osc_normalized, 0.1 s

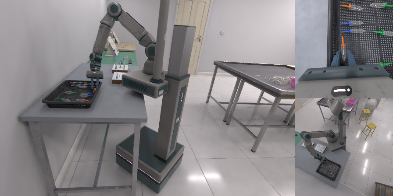R 317 338 22, -37 38 -85, 70 71 1, 22. Base. Camera -587 969 465, 52 -74 -43, -80 -60 8

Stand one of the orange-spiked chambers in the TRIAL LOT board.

[0.000, 0.000, 0.000, 0.000, 0.000, 0.000, 0.61, 0.000, 0.000, 0.000]
